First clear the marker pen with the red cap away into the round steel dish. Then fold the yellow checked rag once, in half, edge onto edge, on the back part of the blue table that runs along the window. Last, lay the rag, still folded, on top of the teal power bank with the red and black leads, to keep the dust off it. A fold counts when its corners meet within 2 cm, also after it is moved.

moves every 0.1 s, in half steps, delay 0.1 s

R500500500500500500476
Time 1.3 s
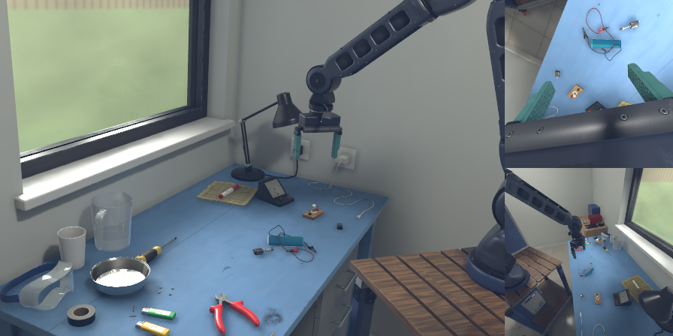C519 R553618620500600500405500469110e640485567

R494504509500502500500
R483510523500506500460
R465520546500512500460
R449528568500520500460
R435538586500524500476
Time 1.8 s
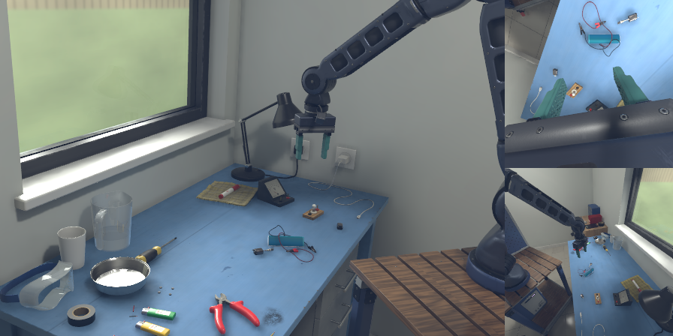C519 R548621627500600500403500475050e633488572

R430542595500528500500
R427546598500528500500
R425546600500530500500
R426546600502532500500
R426546600502534500500
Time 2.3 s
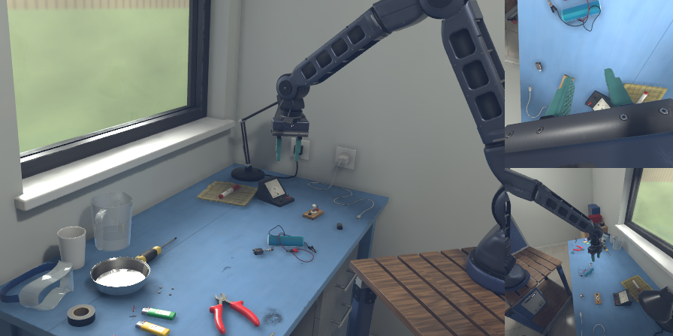C519 R533630647501600499400501496046e617497584

R427548598502530502500
R426550600502526502500
R427552598500520502500
R427552596500518500500
R429556597500518500500
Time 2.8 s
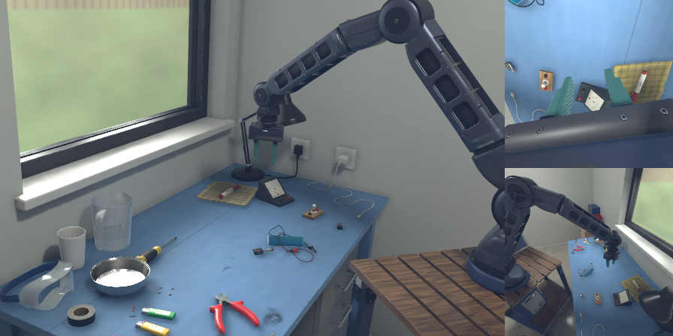C519 R514642671500600499402500518046e595518601

R430558595502520500500
R430562595502520500500
R430564593502522502500
R432568591502522502500
R435570590502520502500
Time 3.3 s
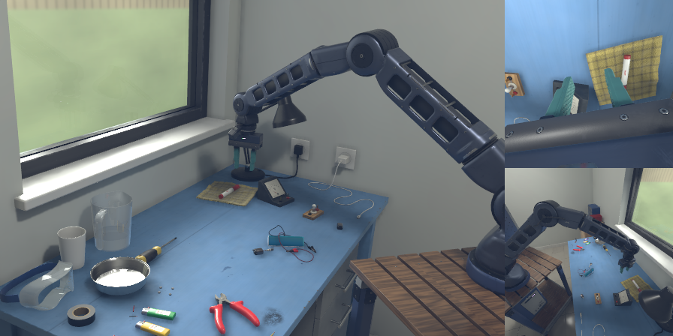C519 R500655690500600500405500533046e583538612

R435572586500518500500
R438572580500514500500
R449562568500512500500
R462546550502508500500
R478528531502506502500
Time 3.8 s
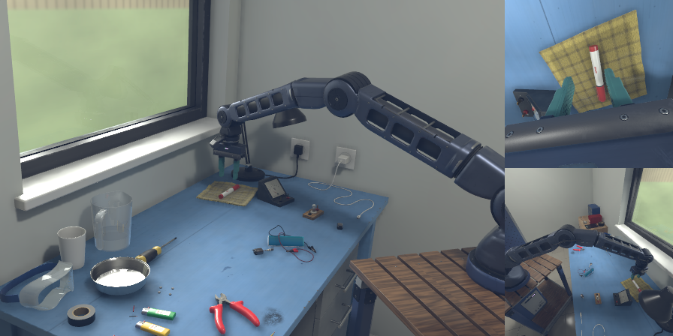C519 R486671709501600500411501545046e572574627

hold
hold
hold
hold
R505510507
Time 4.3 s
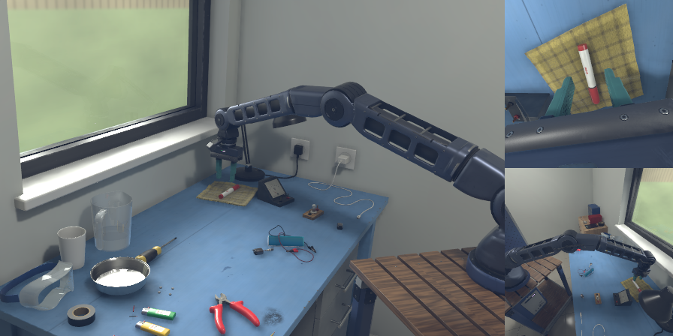C519 R485672711500600500411500546046e572578628

R511522516
R518540526
R521548528500502500500
R518550526
R513548519
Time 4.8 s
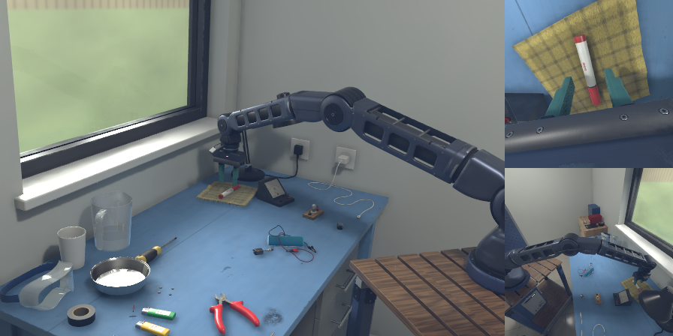C519 R488679715500600500411500546046e572582631

R506540509
R504534503
R502522500
hold
hold
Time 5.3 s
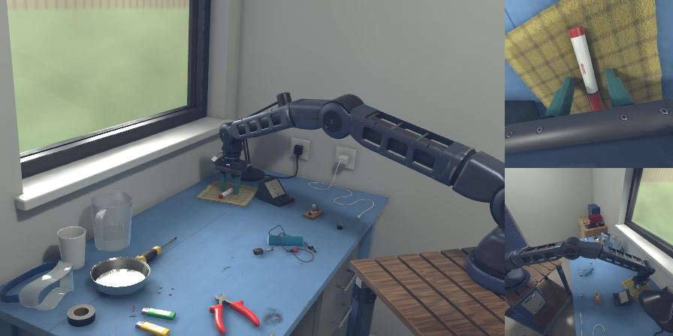C519 R489688717500600500411500546046e572588633

R500498500500500500460
R500498500500500500460
R500500500500500500460
R500500500
R500500500500500500460
R500498500500500500477
hold
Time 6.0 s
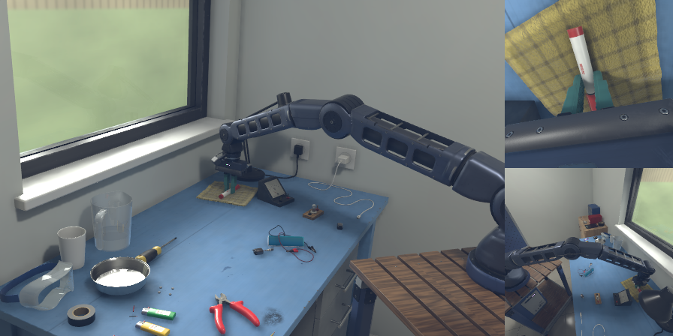C519 R489687717500600500411500546016e572588633

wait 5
R497482495
R496460489
R490426476500498500500
R488406465
R480396445500496500500
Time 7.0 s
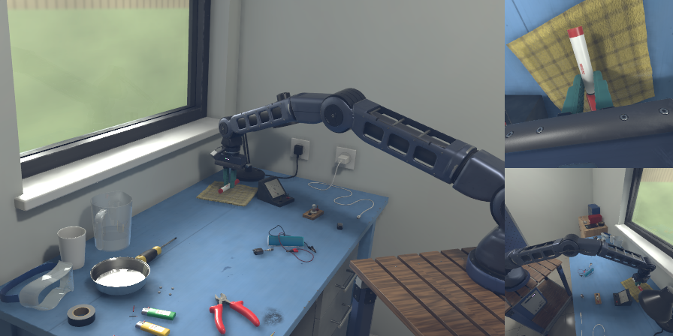C519 R487677713500600500411500546016e573579630

R475400428498494500500
R466420408498494500500
R459440393496494499500
R455460382496494499500
R454472377496494501500
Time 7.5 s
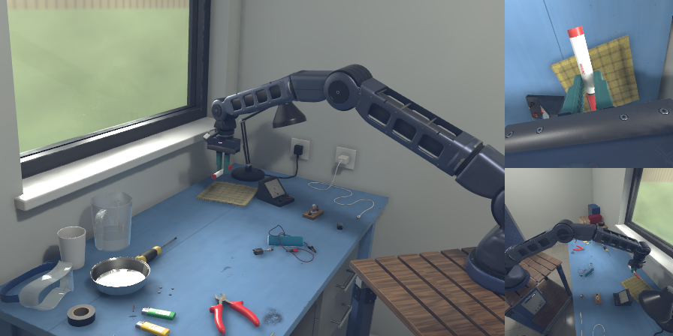C519 R480660693500600498409500542016e571561617

R454478376496494501500
R456480378496494501500
R454480376496492501500
R454482376496492501500
R452486375496494501500
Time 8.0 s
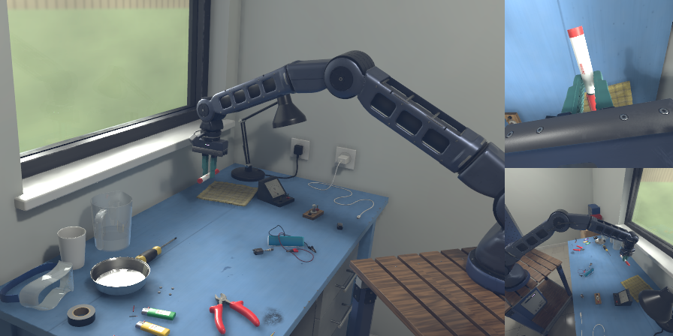C519 R470655665499600495407501537016e568551603

R452486375496494501500
R452490375496494501500
R454492376496494501500
R454496376496494501500
R454498374496494501500
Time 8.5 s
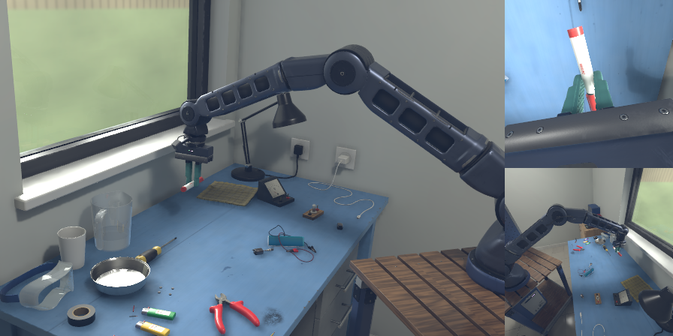C519 R459653636498600492405501532016e564547590

R452500373496494501500
R452504375496494501500
R452506375496494501500
R454510376496494501500
R454510376496494501500
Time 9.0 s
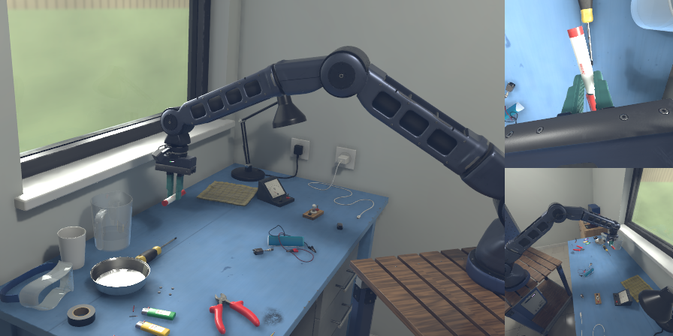C519 R449654610498599489404501528016e561547580

R454512376498494502500
R454514376498494502500
R454518376496496501500
R454520377496496501500
R454520376496494501500
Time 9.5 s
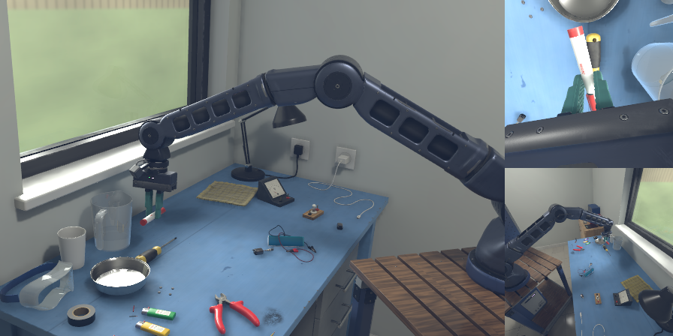C519 R439657582498599487403501524016e555552568

R452518375497494504500
R454520377495494503500
R455518380
R459518391496496501500
R468512411498496502500
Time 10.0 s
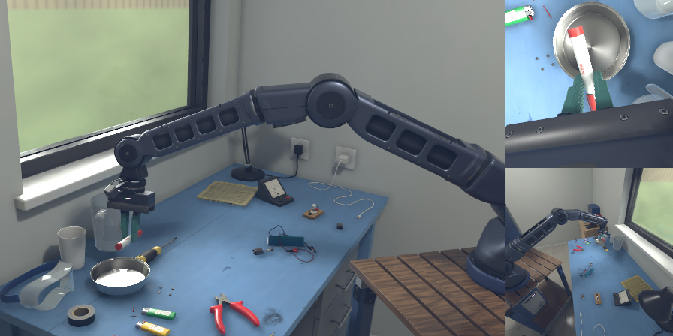C519 R428662552497599484402500520016e548563554

R477510439
R488504467
hold
R498498498
hold
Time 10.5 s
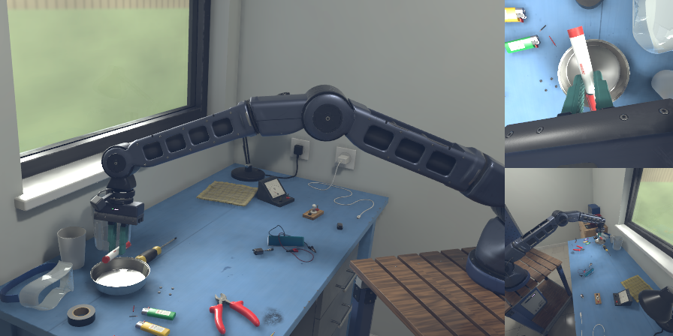C519 R425663543497599483402500519016e546567550

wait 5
R501512506
R502526513
R503544519
R503552519
R501552514
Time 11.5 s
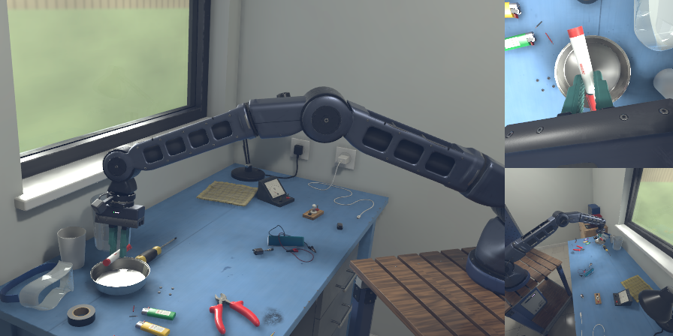C519 R425667545497598483402500519016e545569551

R502544509
R501536504
R501536504
R502534502
R500530502500500500518
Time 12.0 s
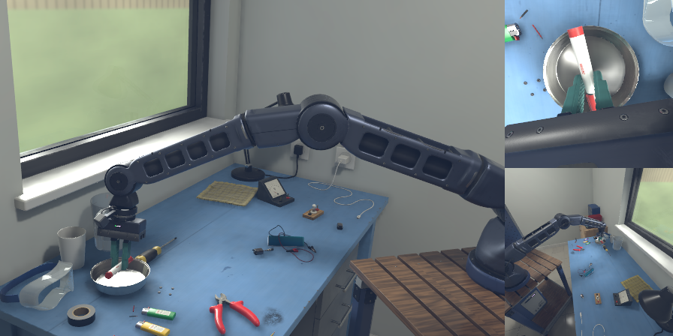C519 R425678548497598483402500519016e544575552

R500518500
hold
hold
hold
hold
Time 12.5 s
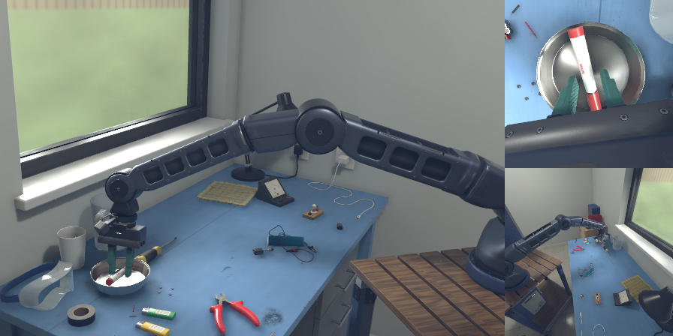C519 R425682548497598483402500519034e543576552

R500480500502500498500
R500458502504498499500
R502432509513494498500
R510420524519490497492
R521430553523482496500
R531450583523474496500
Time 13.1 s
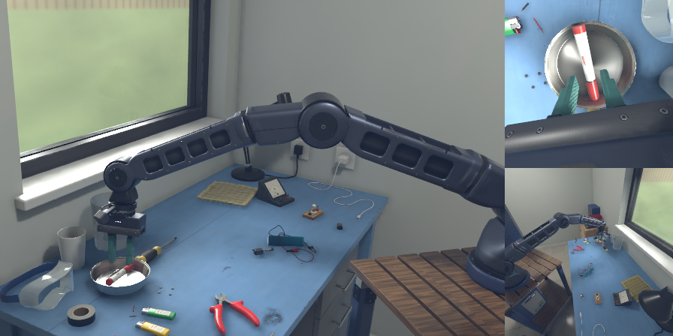C519 R426670550498600491401500514034e546568549

R541470609516468499500
R543474618508466499500
R546478624502468500500
R546480624500470500500
R548480625500470500500
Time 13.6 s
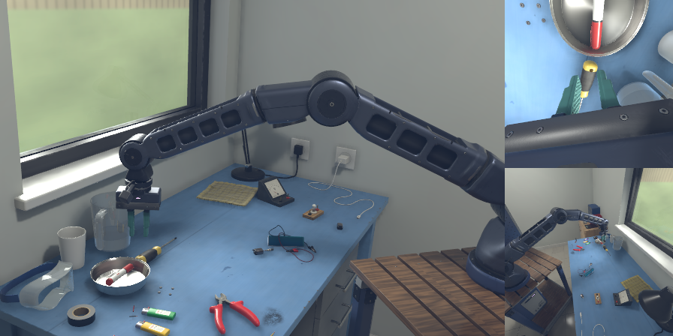C519 R434663572500600500400500492026e550559558

R548482625500472498500
R546482624500472498500
R546482624500472500500
R546482624500470500500
R546482624500470500500
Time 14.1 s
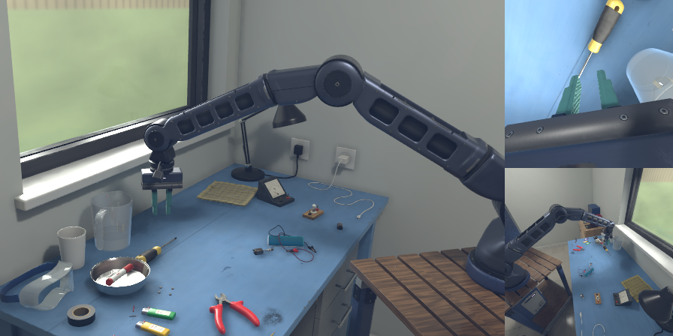C519 R446659604500600500405500468026e558550577

R546490623500470500500
R548490625500470500500
R548490627500470500500
R546492624500470500500
R546494626500472500500
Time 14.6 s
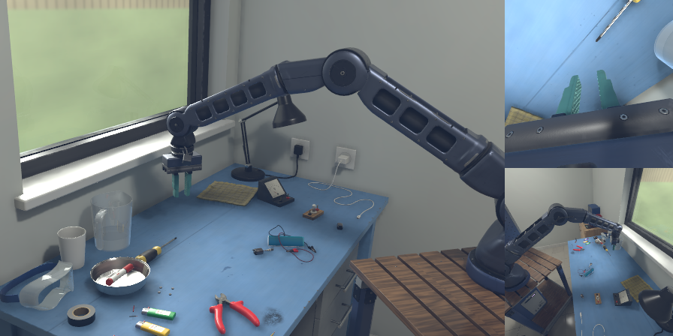C519 R455656629500600500414500448026e564548591

R548498627500474500500
R548500625500474500500
R548504625500474500500
R548506625502474500500
R548508627502474500500
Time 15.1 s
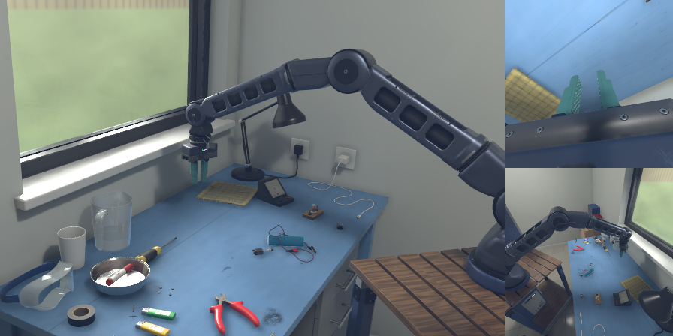C519 R467656661500600500429500429026e572552610

R546508624500474500500
R546510626500474500500
R548512625500474500500
R546512624500474500500
R546518623500472500500
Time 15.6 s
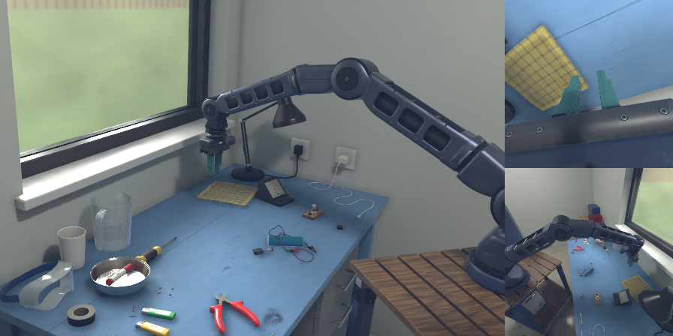C519 R477658689500600500445500416026e577561626

R546524623502472500500
R547534621504474501500
R543544618504478503500
R541554609505480505500
R538558601507484505500
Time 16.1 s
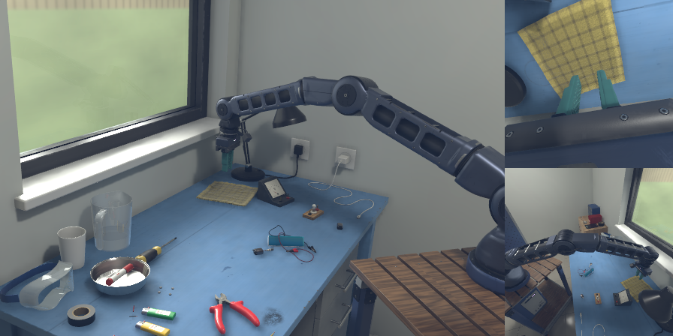C519 R486664714499600501462500408026e581575637

R529550576507488505500
R519538552507492505500
R509520528
hold
hold
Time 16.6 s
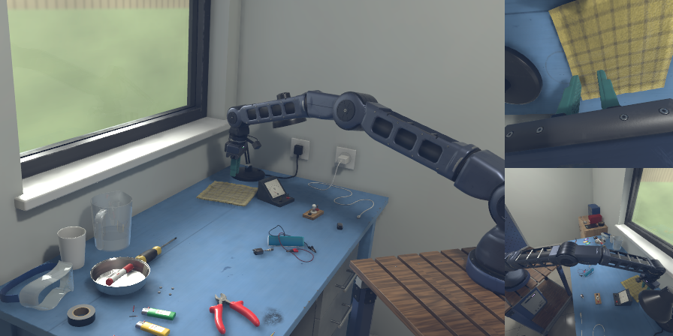C519 R492674731495600505470503405026e584586644

hold
hold
hold
R503510507
R505522515497500504500
R509540528497500506500
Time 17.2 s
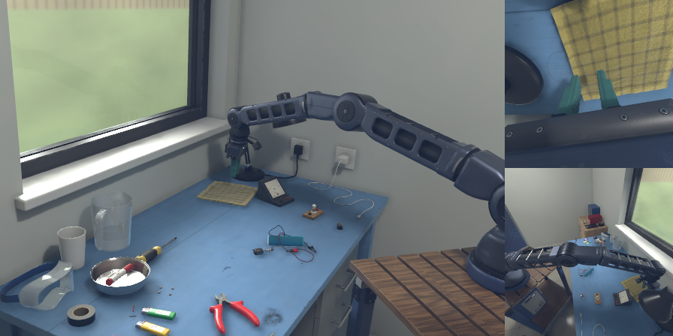C519 R493676732494600505470503405026e584588645

R510548534497500508500
R509554530499500506500
R506546521499502506500
R502538513
R501532506
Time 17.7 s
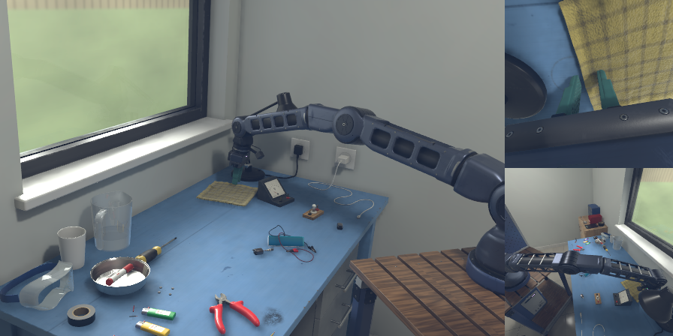C519 R494687738490599503470500405026e586600649

R500520502
hold
hold
R500502498500500500487
hold
R500502500
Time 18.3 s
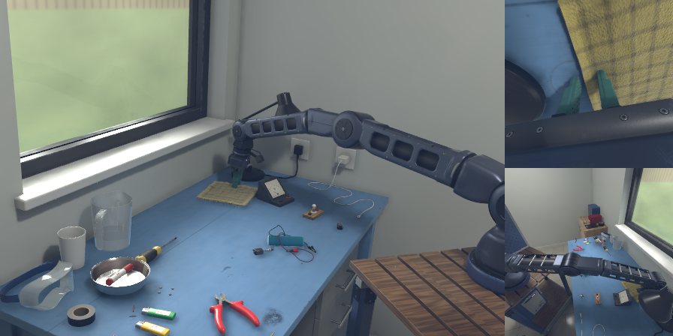C519 R494689738490599503469500405026e586602649

hold
hold
hold
R500502500500500498494
R500502500500500498494
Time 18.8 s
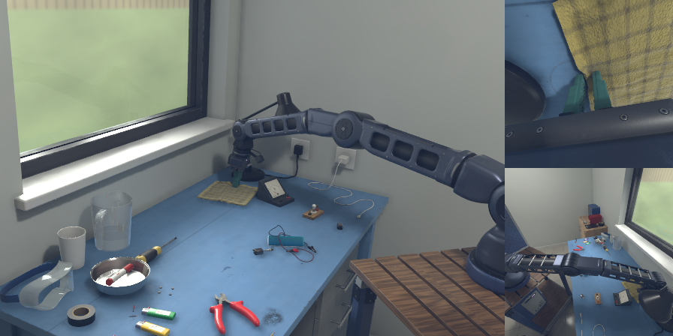C519 R494689738490599503469500405006e586602649

hold
hold
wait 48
R499488496502500500500
R498470489504500499500
R494448479505500495495
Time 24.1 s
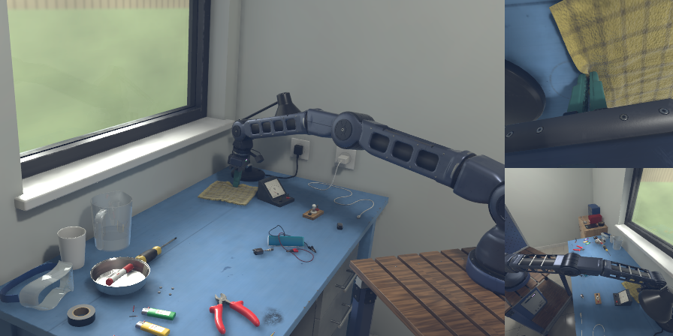C519 R494688738490599504469501405005e585599648

R490436468505500493500
R484436454499500492500
R482442444496500491500
R478458435492500490500
R477468427491500492500
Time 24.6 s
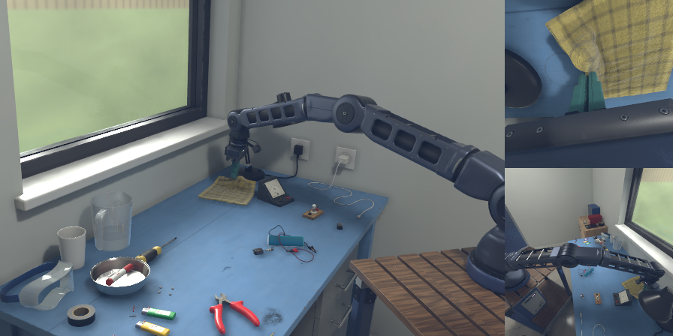C519 R492676730495600505470503405003e583587644

R478486423493500493500
R476500422
R473518424496500497500
R478528431498500500500
R480530441
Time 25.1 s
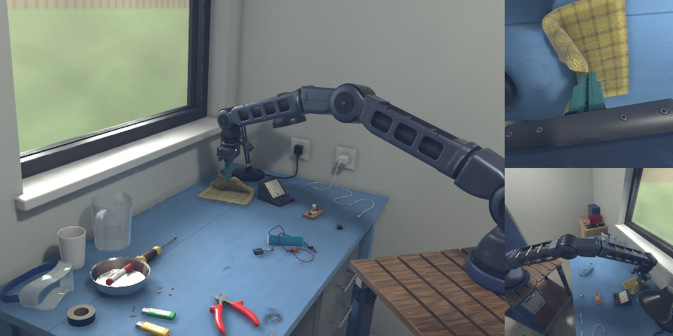C519 R486674711500600500470500405003e579577636

R487526459
R494518479
hold
hold
hold
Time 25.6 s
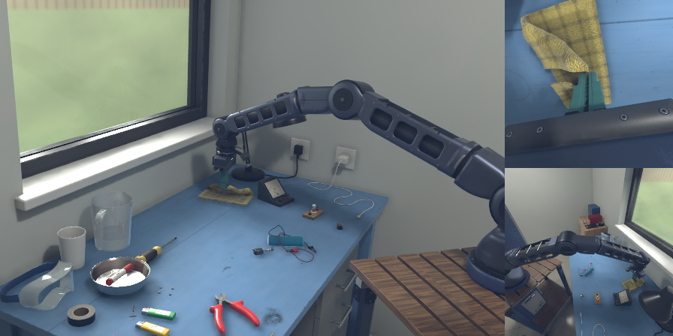C519 R484679704500600500470500405003e578576634

hold
R499506496
R496516489
R495524485
R495528483
R495526485
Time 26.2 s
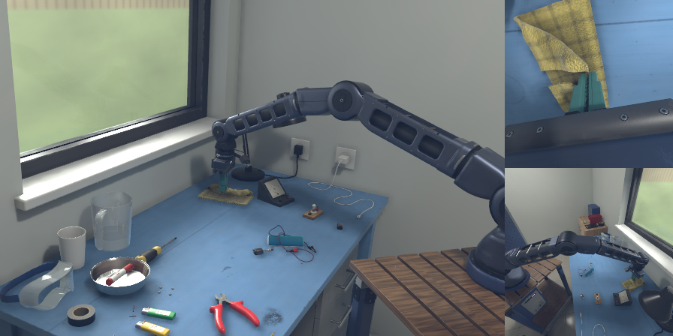C519 R483682702500600500470500405003e577576634

R497522485500500500519
R498514491
hold
hold
hold
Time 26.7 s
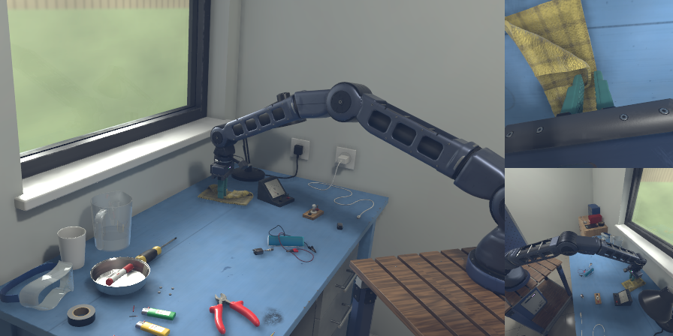C519 R482685700500600500470500405022e576577633

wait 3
R500482498
R502464498500502500510
R507454497500512500500
R510462500500522500500
R511474498500534500500
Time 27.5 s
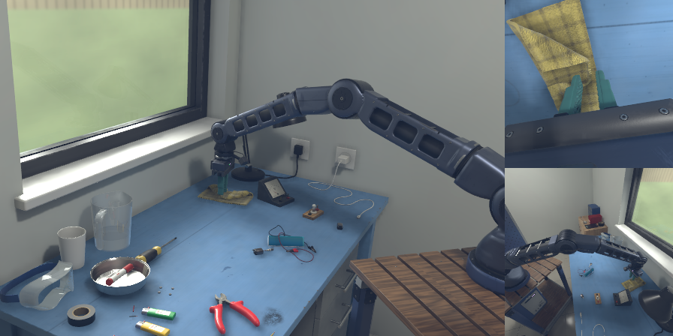C519 R483680700500600500466500406029e577572632

R510484500500540500500
R510488500500544500500
R512490500500546500500
R512492500500546500500
R512492500500546500500
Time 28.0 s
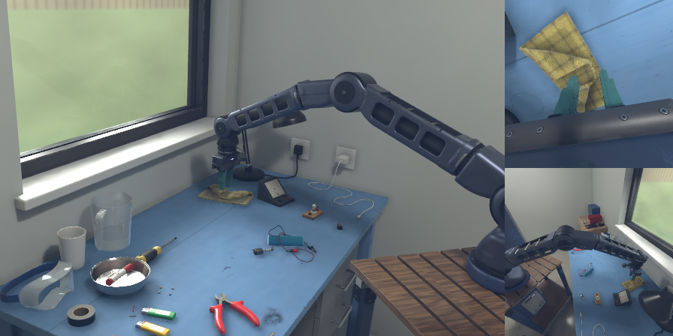C519 R486676700500600500437500422032e578568630

R510492500500544500500
R512492500500544500500
R512492500500544500500
R514492501498546500500
R514492501498546500500
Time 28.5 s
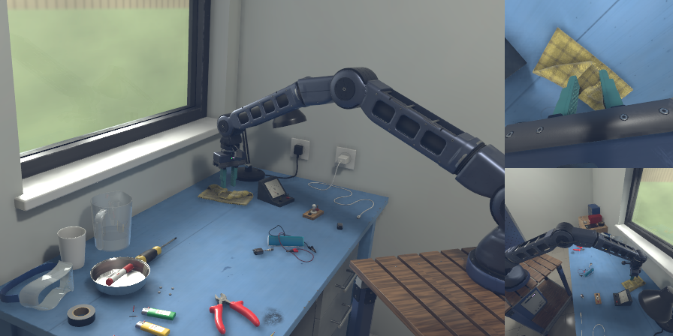C519 R488675700500600500414500449032e577564628

R514492501500546500500
R514492501500544500500
R512492500500544500500
R514492503500544500500
R512492500500544500500
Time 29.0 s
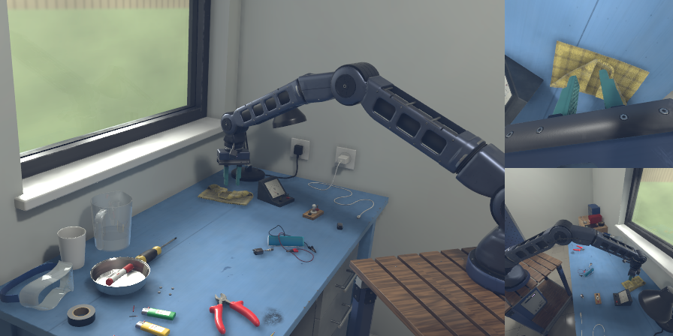C519 R491673700500600500402500479032e577562626

R514492501500546500500
R514492501500546500500
R514492501500544500500
R512492500500540500500
R508494499500530498500
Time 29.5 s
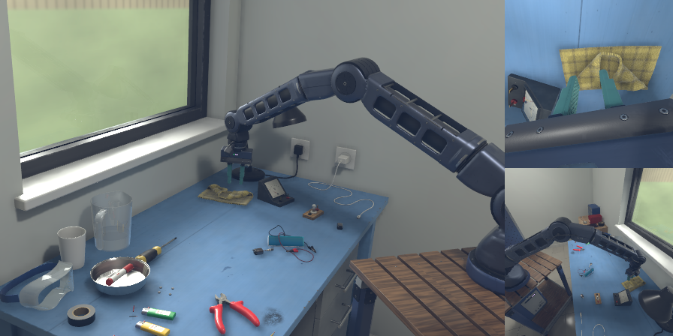C519 R494671700500600500402500517032e577558622

R506496499500522498500
R504498499500512500500
hold
hold
hold
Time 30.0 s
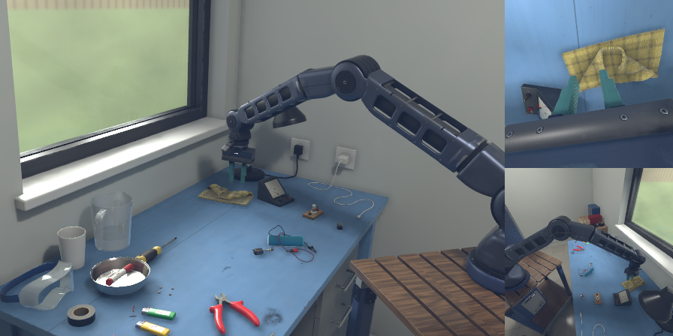C519 R496671700500600500405500530032e576557621

R493508517500500500477
R485518536500500500468
R475532560
R468538571
R472548564
